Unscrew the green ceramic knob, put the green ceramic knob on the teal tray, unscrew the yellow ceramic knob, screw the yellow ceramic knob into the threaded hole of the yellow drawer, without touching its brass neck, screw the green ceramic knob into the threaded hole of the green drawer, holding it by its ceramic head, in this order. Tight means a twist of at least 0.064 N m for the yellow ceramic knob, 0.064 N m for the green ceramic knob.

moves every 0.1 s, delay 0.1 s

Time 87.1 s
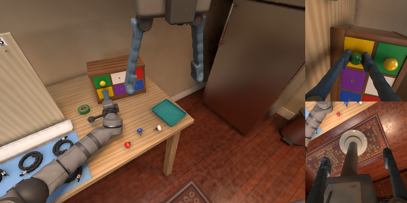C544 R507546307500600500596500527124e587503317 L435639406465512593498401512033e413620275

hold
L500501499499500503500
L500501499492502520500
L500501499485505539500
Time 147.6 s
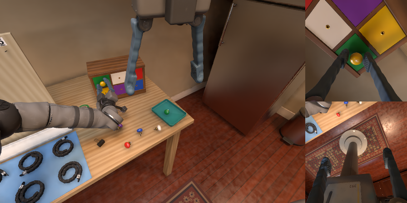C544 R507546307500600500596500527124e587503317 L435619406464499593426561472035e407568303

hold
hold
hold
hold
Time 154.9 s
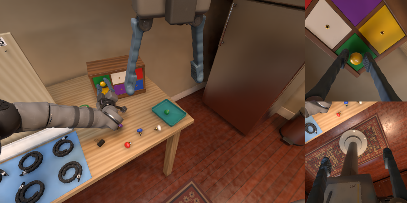C544 R507546307500600500596500527124e587503317 L435619406464499593426561472035e407569303

hold
hold
hold
L500500500500500500493
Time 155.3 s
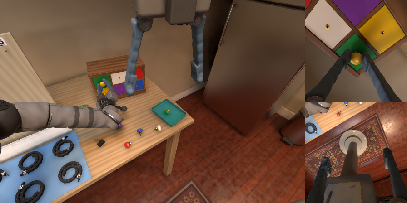C544 R507546307500600500596500527124e587503317 L435619406464499593426561472024e407569303

L500500500500500500504
hold
hold
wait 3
L500500501508500479500
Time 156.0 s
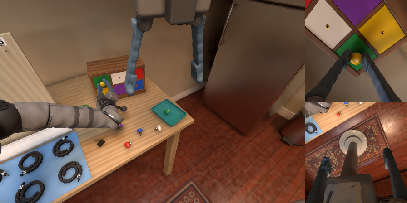C544 R507546307500600500596500527124e587503317 L435619406464499593426561472024e407569303

L500500501516500457500
L500500501522500442500
L500500501524500439500
L500500501524500439500
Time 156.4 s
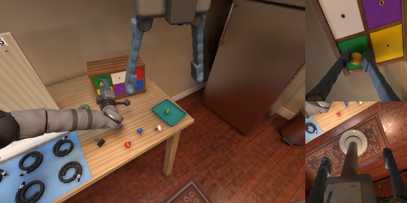C544 R507546307500600500596500526124e587503317 L435619406464500593467594487024e404575300

L500500501524500439500e493528486
L500500501524500439500e495527487
L500500501524500439500e497527486
L500500501524500439500e499528486
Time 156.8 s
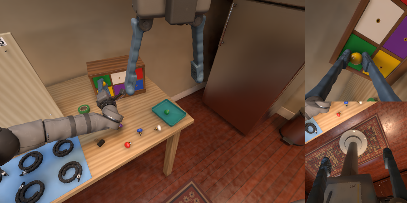C544 R507546307500600500596500526124e587503317 L435619406464500593542589516024e401586295

L500500501523500439500
L500500501523500439500
L500500501523500439500
L500500501524500439500e506527485
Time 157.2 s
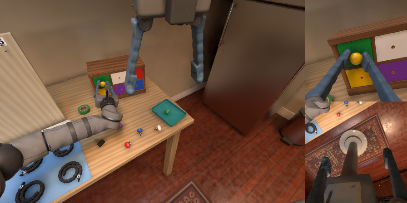C544 R507546307500600500596500527124e587503317 L435619406464501593592518535024e401599288

L500500501524500439500e508525486
L500500501523499438500e510525486
L500500501523500438500e511525486
L500500501523500439500e513525485
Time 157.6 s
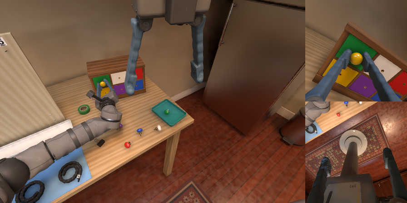C544 R507546307500600500596500527124e587503317 L435619406465501594580448530024e403606284

L500500501523500439500e515524485
L500500501523500439500e517524486
L500500501523500438500e518523486
L500500501523500438500e520522486
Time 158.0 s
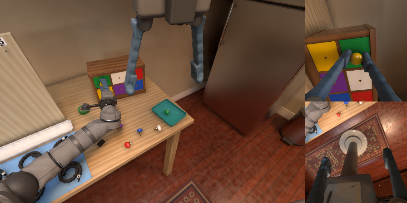C544 R507546307500600500596500527124e587503317 L435619406465500594518402507023e407615278

L500500501523500438500e522521487
L500500500523500439500e524520487
L500500500521500442500e524517488
L500500500515500459500e518512492
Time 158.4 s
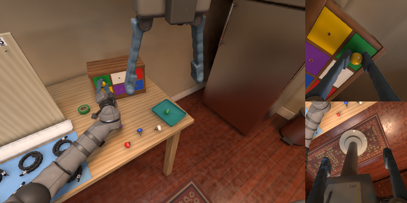C544 R507546307500600500596500526124e587503317 L435619406466499594438425477023e417624272

L500500500508500478511e510506497
hold
L500500500500500498500
hold
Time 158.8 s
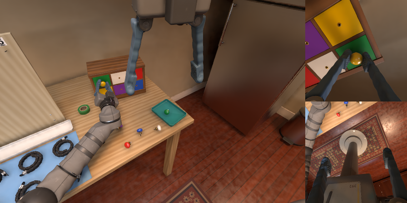C544 R507546307500600500596500527124e587503317 L435619406465499594425441472023e419626271

hold
hold
L500500500499500503500
L500500500492500521500
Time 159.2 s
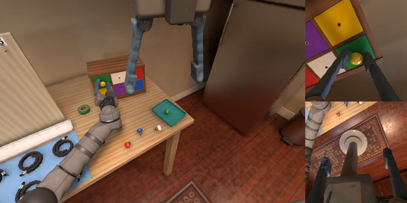C544 R507546307500600500596500527124e587503317 L435619406465500594425440472034e419626271

L500500500484500542500
L500500500478500556500e477482513
L500501500477500561500e476479515
L500501500476500562500e477477516
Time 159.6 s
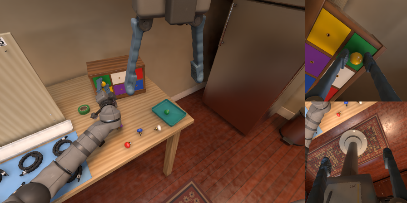C544 R507546307500600500596500527124e587503317 L435619406465500594474404490034e412620275

L499501500476500562500e480477515
L500500500476500561500e482476515
L500500500476500561500e484476515
L500500500476500561500e487475516
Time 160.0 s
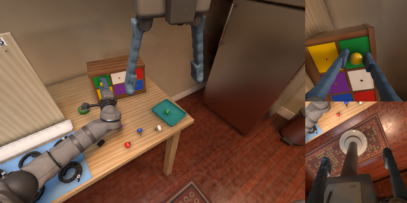C544 R507546307500600500596500527124e587503317 L435619406465500594541410516034e407614279

L499500500476500562500e488475516
L500500500476500562500e490474516
L500500500476500561500e492473516
L500500500476500561500e493473516
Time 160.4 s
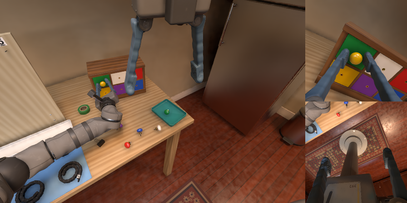C544 R507546307500600500596500527124e587503317 L435619406464500593590472534034e402605284

L499500500476500561500e495473516
L499500500476500562500e497472516
L500500501476500562500e499472516
L500500501476500561500e501471516
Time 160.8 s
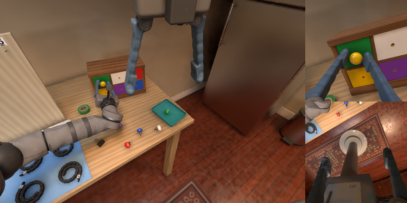C544 R507546307500600500596500527124e587503317 L435619406464500593574561529034e400593291

L500500500476500561500e503471516
L500500500476500561500e504471515
L500499500476500561500e506470515
L500499500476500561500e508470515
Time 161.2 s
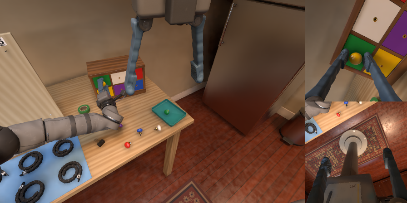C544 R507546307500600500596500527124e587503317 L435619406464499593508600504034e401582297

L500500500476499561500e510470515
L500500500476499562500e513470514
L500500500478500558500e514471513
L499499500485500540500
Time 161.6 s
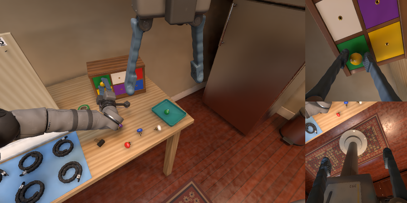C544 R507546307500600500596500527124e587503317 L435619406464499593444580480034e404574301

L500500500492500519500
L500500500497499505500
L500500500499499500485
L500500500
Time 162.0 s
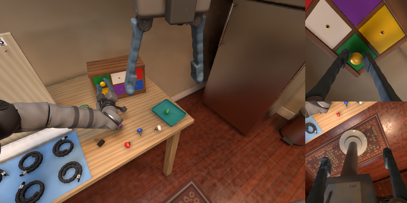C544 R507546307500600500596500527124e587503317 L435619406465499594425561472034e407569303

hold
hold
hold
hold
L500500500500500500493
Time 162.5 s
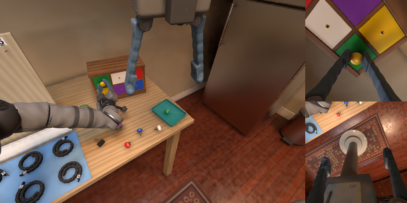C544 R507546307500600500596500527124e587503317 L435619406464499593426561472024e407569303

L500500500500500500504
hold
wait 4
L500500501508500479500
L500500501517500457500
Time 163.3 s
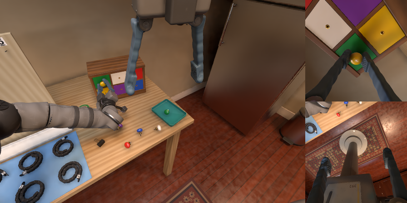C544 R507546307500600500596500527124e587503317 L435619406464499593426561472024e407569303

L500500501522500442500
L500500501524500439500
L500500501524500439500e491529486
L500500501524500439500e494528487
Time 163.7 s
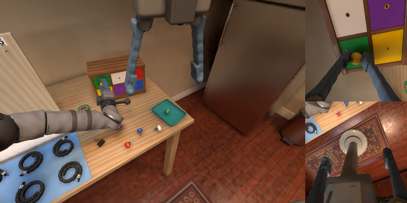C544 R507546307500600500596500526124e587503317 L435619406464500593486599495024e402581298

L500500501524500439500e495527486
L500500501524500439500
L500500501524500439500
L500500501523500439500
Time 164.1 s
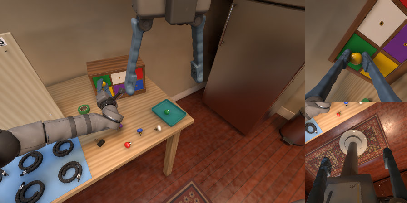C544 R507546307500600500596500527124e587503317 L435619406464500593558578522024e400591292

L500500501523500439500e502527485
L500500501523500439500e504526486
L500500501524500439500e506526486
L500500501524500439500e508526485
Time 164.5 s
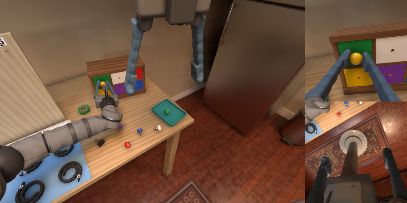C544 R507546307500600500596500527124e587503317 L435619406464501593592517535024e401598288

L500500501523500439500e510526485
L500500501523500438500e512525485
L500500501523500438500e513525486
L500500501523499438500e515524486
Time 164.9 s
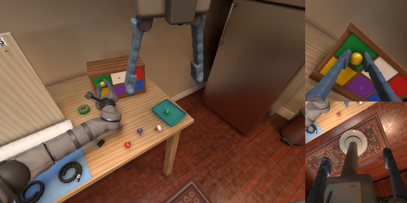C544 R507546307500600500596500527124e587503317 L435619406465501594574439528024e403608282

L500500501523499439500e517524486
L500500501523500439500e519523486
L500500501523500439500e520522486
L500500501523500438500e522521486
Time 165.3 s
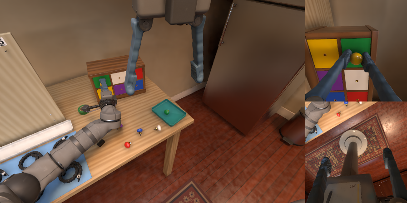C544 R507546307500600500596500527124e587503317 L435619406465500594499400500024e411619276

L500500501523500438500e524520487
L500500501522500442500e524517488
L500500501515500459500
L500500501508500478511
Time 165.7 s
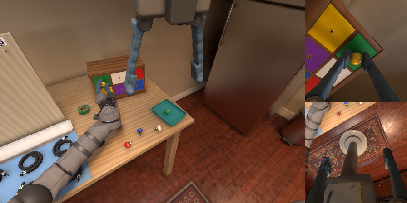C544 R507546307500600500596500527124e587503317 L435619406466499594438426477024e417624272

hold
hold
hold
L501501500498500504500
